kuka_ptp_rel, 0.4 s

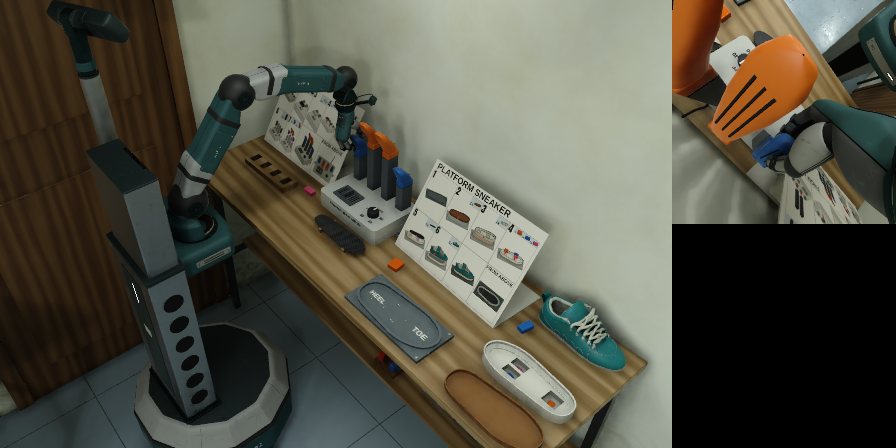R joints 5 28 79 73 168, 639 -58 209, 60 7 -80, -79 -10 -61, 25, tips 16 26 124, 22 66 126, 4 64 125. Torso joints 529. Base. Camera -478 -1397 1370, 46 60 -66, 78 -62 -2

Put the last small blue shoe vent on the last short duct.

PTP_REL {A1 -0.01, A2 0.57, A3 1.49, A4 -2.06, A5 0.01}
GRIP(9.7)
